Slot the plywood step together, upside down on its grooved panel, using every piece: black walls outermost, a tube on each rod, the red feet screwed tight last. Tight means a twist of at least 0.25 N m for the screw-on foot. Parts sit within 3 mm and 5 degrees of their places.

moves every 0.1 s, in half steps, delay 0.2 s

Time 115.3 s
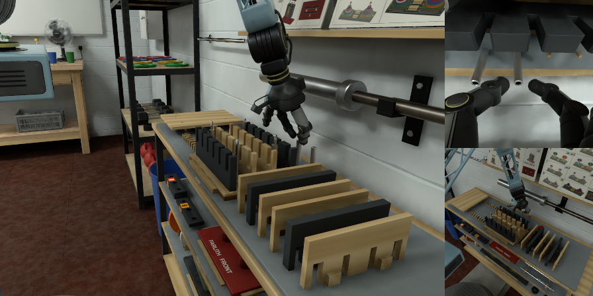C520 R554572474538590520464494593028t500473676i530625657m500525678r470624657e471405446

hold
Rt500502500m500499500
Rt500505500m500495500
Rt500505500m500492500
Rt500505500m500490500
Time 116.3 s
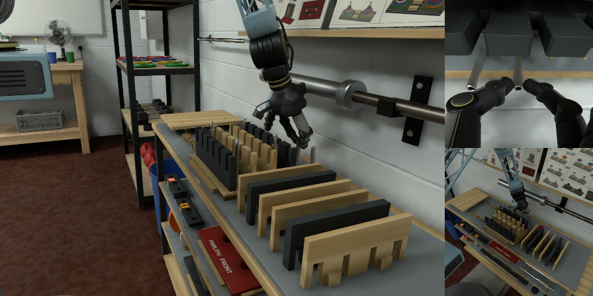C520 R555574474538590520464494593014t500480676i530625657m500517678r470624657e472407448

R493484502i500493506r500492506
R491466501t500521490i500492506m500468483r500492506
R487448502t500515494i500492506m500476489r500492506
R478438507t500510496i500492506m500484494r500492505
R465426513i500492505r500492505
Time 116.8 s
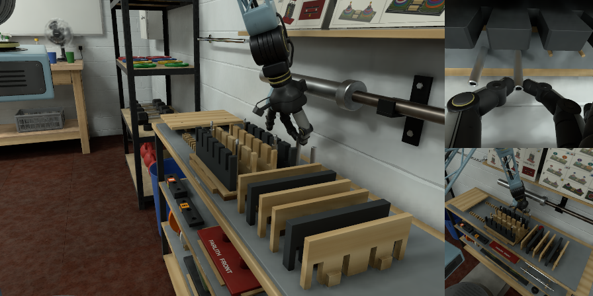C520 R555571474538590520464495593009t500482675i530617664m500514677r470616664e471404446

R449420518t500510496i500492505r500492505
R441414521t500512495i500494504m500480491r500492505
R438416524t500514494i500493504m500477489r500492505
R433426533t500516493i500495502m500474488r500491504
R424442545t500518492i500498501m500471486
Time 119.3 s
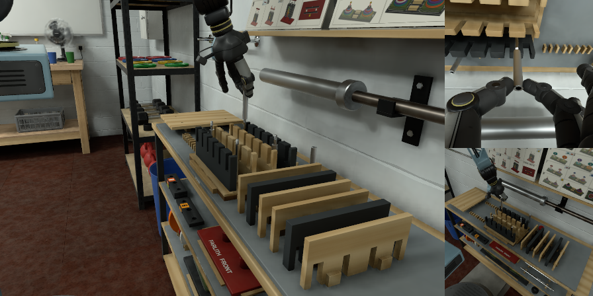C520 R517542494537591520463495593010t500481676i530594676m500514678r470595677e434378454

hold
R493502502
hold
hold
R491502501
hold
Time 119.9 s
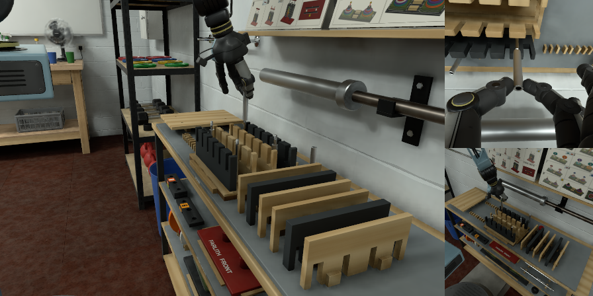C520 R517543494537591520463495593010t500481676i530594676m500514678r470595677e434379455

hold
hold
R495520502499500502500
R495536502500500506500
R496538501499500508500
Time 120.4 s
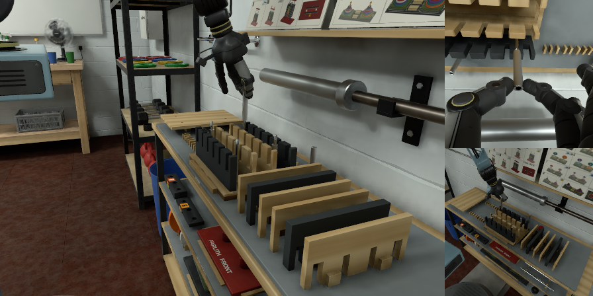C520 R517543494537591520463495593010t500481676i530594676m500514678r470595677e433379455

R499526497499500508500t500509496m500486494e591528427
R499514497499498508500t500508497m500488495e590526411
R500512500499498508500e587528408
R497514501499500508500m500487495e582532415
R495516502501500509500e580536421
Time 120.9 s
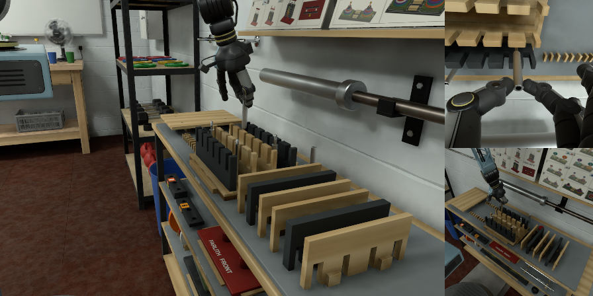C520 R517549494531593519464493593010t500481676i530594676m500514678r470595677e445383449

R495518502500498511500e584542416
R496528501498498516500e599558404
R498536499499498521500e607572399
R502542501499498525500t500510496m500484493e613586394
R502548501500496530500t500512495m500481491e616604393
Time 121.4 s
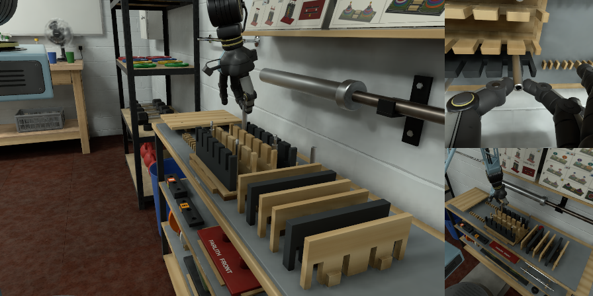C520 R517554494520596518464490593010t500481676i530594676m500514678r470595677e458388435

R499548502500496530500t500511496m500483493r500499500e608612401
R499544502500496528500t500512495m500481491e592606418
R497536501499498519500t500514494m500477489e571588441
R497532503500500511500t500509497i500499501m500485494r500499500e552568462
R495524502t500504499m500492497e535550474
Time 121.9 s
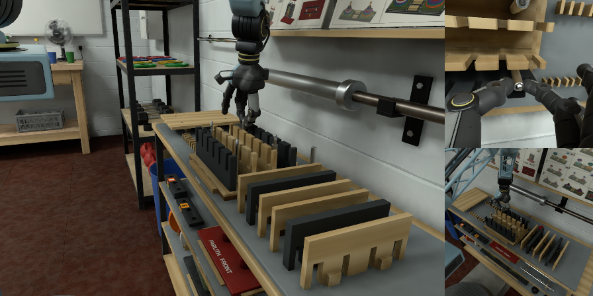C520 R518566494497598518464482592010t500482675i530594676m500514678r470594677e478406418

R496510501t500499500i500500499m500499500r500501500
Ri500500499m500500499r500501500
R497498501t500499500m500500499
R497500503t500499500i500501500m500500499
Rt500498500i500503499m500501500r500502499
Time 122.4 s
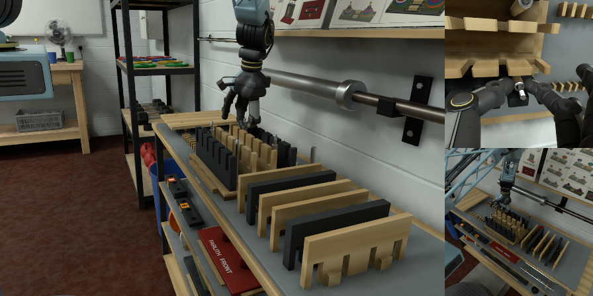C520 R518570494494598518465481592013t500480675i530593676m500516678r470594677e483412416

Rt500494500i500504499m500505500r500504498
Rt500492500i500516492m500508500r500516491
Rt500494500i500520489r500520489
Rt500498500i500519488m500504500r500520488
Ri500515489r500515489
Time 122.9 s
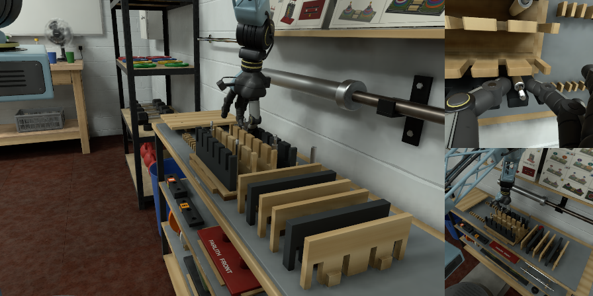C520 R518570494494598518465481592024t500474675i530604672m500522678r470603672e483412416

Ri500510492r500509492
hold
R497496501i500503497
R497486501r500505496
R497468501
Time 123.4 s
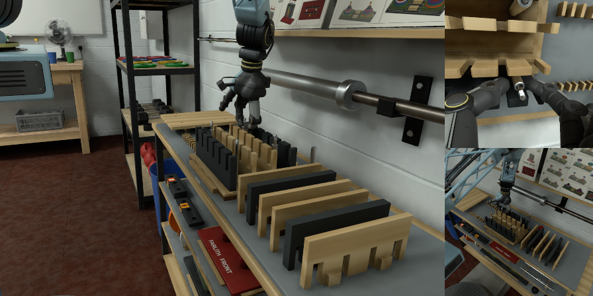C520 R518570494494598518465481592028t500473676i530623658m500524678r470618663e483412416

R499444497
R503422491499500497500r500504496
R521428471499500491500
R546456444501502481500
R564484423503504475500r500504496
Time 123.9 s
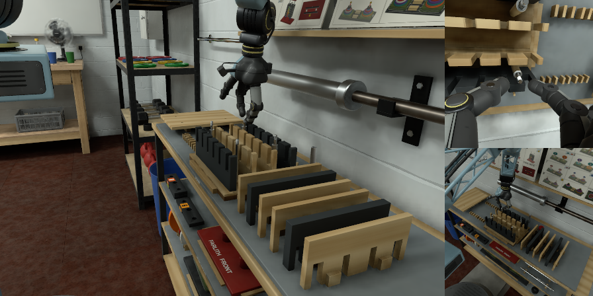C520 R519558493496598518465481592028t500473675i530624657m500524678r470622659e478406413

R569496415501502473500r500503497
R569500415501502473500
R567500416500504470500
R568500414500504470500r500503497
R569500417500504470500
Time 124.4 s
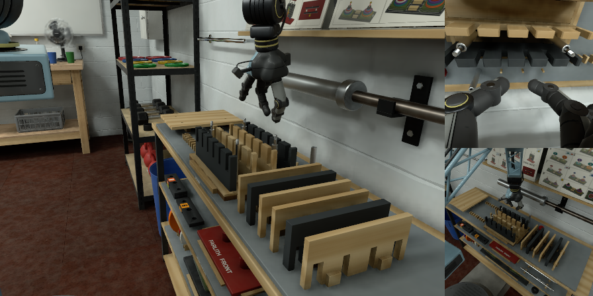C520 R536555473517597520463487592028t500473675i530624657m500524678r470620661e470397407

R565520432501502475500r500503497
R559544455501502481500r500503497
R547558483500502487500r500503497
R530556500r500503497
R514538509r500503497
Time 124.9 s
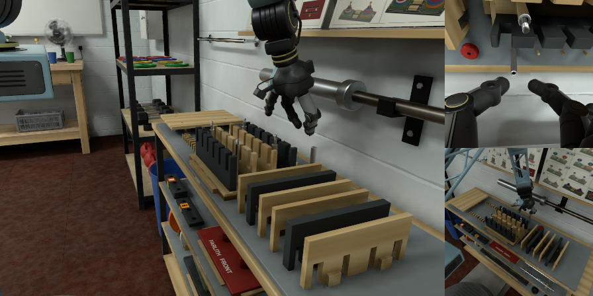C520 R554560456536591520464493593028t500473675i530624657m500524678r470618663e469395414

hold
R496504505r500505496
Rr500506495
hold
Rr500505496
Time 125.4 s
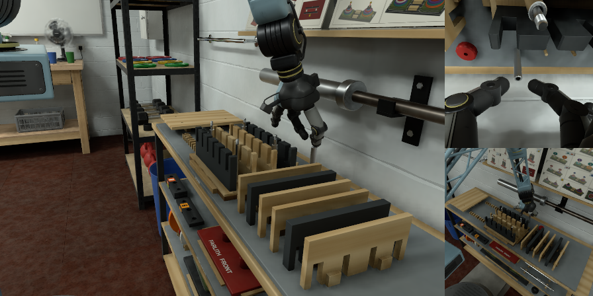C520 R558566456538590520464494593028t500473675i530624657m500524678r470617664e473401423

Rr500505496
R494502504r500505496
Rr500503497
hold
R493502502
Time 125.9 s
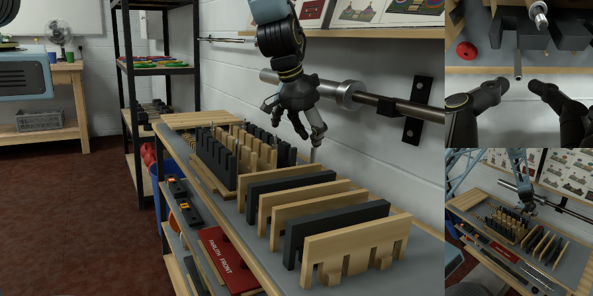C520 R558566456538590520464494593028t500473675i530624657m500524678r470623659e473401424

hold
R495504502
R502518507
R509534510498498499500
R511542510
R510536508
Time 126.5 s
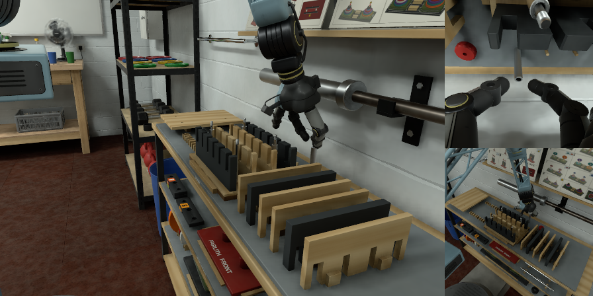C520 R559568457538590520464494593028t500473675i530624657m500524678r470624657e474402424

R502522505
hold
hold
Rt500501500m500499500
R493502502500500500500t500504500m500495500
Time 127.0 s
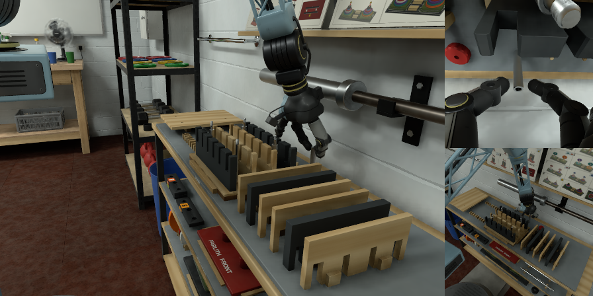C520 R561575458538590520463495593028t500473675i530624657m500524678r470624657e478408428

Rt500508500m500492500
Rt500504500m500497500
Rt500507498i500498502m500489496r500497502
Rt500500501i500501500m500499500r500501500
Rt500503501m500497501
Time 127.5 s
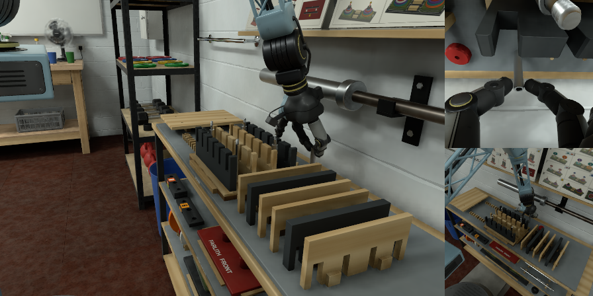C520 R561575458538590520464494593017t500479675i530624657m500519678r470624657e478408428

Rt500509497i500498502m500488496r500499501
Rt500520491i500493506m500471485r500494505
Rt500526486i500493506m500461476r500493506
R493498502t500524488i500492506m500464479r500492506
R493482502t500527487i500492506m500461478r500492506
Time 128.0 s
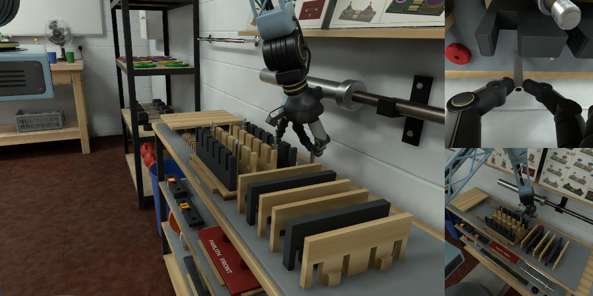C520 R561575458538590520464494593010t500482675i530621660m500515677r470621660e478408428

R493462502i500492506m500461477r500492506
R487444502i500492505r500492505
R480434497i500492505r500492505
R466422494i500492505r500492505
R457410491t500526487i500492505r500492505
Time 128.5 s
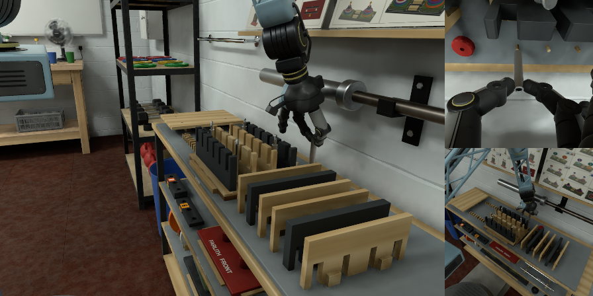C520 R561566458538590520464495593008t500483675i530609669m500514676r470609669e475403423

R448402490i500493504r500492504
R443406488
R430422483r500495502
R412444479499500502500
R397472473i500498501r500497501
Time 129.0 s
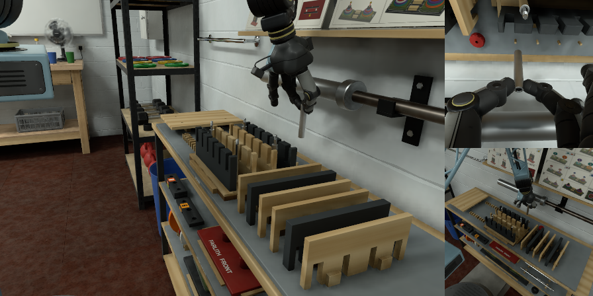C520 R550543454538590520464495593008t500483675i530599675m500514676r470598675e459387409

R390496468
R388508468
R388510468
R396508470
R409510475
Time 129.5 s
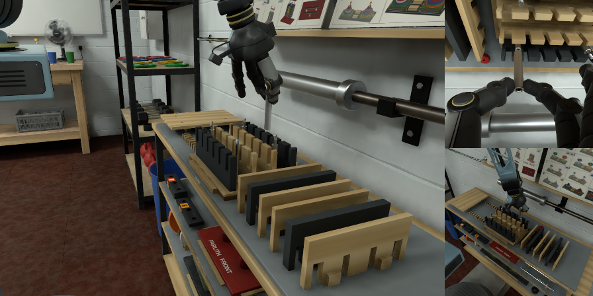C520 R525537446538590520464494593008t500483675i530598676m500514676r470594676e440374411

R434516482
R457522491
R477518498
hold
hold
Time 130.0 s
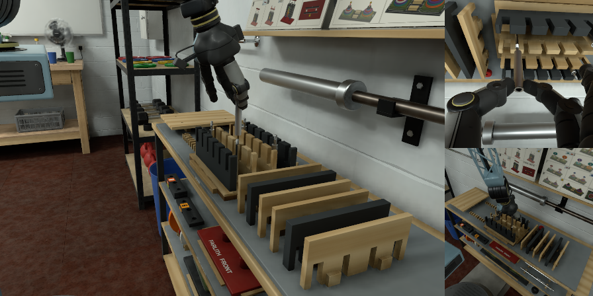C520 R508539440538590520464494593008t500483675i530598676m500514676r470594676e430369418

hold
hold
hold
R495502502
hold
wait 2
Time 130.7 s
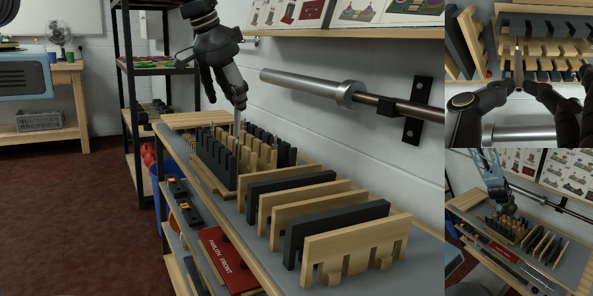C520 R508540441537591520464494593008t500483675i530598676m500514676r470594676e431370419

R497508503
R497512503
R497514503
R497512503
R495510502
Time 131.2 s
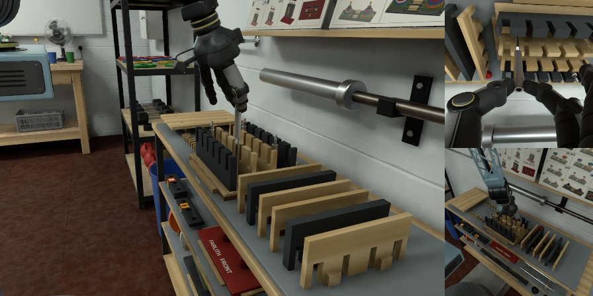C520 R509541440537591520464494593008t500483675i530598676m500514676r470594676e432370420

R495510502
R495508502
hold
hold
hold
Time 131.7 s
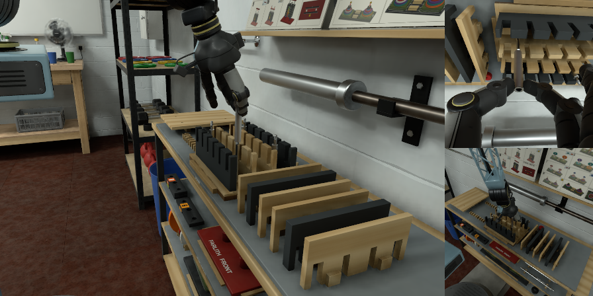C520 R509543440537591520464494593008t500483675i530598676m500514676r470594676e434371422

R494518504499500504500
R494534504500498506500
R494538504498498510500
R491532501498498512500e567534444
R493530502498500512500t500522489i500499500m500471483e567536433
R485528499498500512500t500517492m500476487
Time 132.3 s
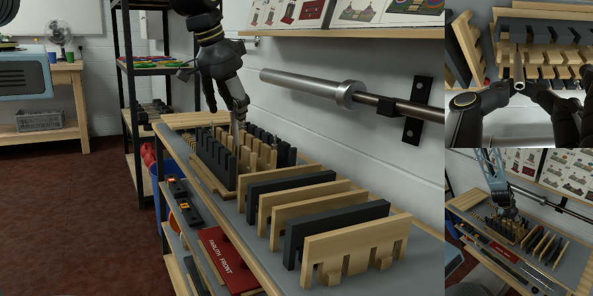C520 R509547441533592520463493593000t500490672i530597676m500504672r470594676e439374420

R485526499498498510500t500493504i500527481m500510506r500530481
R486526497498498512500t500496502i500527482m500504503r500529482
R486528497498500512500t500504499i500516490m500492497r500517490
R492526497499500515500t500510496i500495504m500485493r500494504
R492528499499498515500t500508497i500492506m500487494r500492506
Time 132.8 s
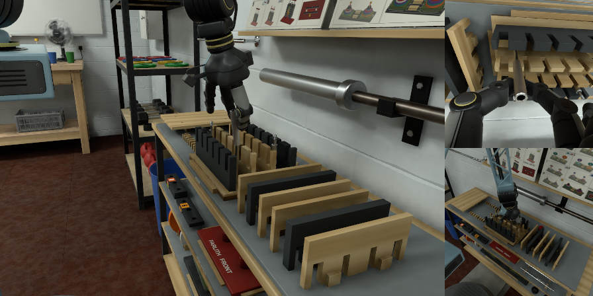C520 R510553441523595519463491592001t500485674i530619661m500509676r470619661e447378408

R491536497499498519500t500505498i500492506m500492497r500492506e571582377
R491548497499498525500t500502500i500492505m500495499r500492505e582598387
R488556498497496531500t500500501i500492505m500497499r500492505e587610396
R484554496498496529500t500500501i500492505m500498499r500492505e581608412
R484548498500498523500t500499500i500492505m500497499r500492504e568596431
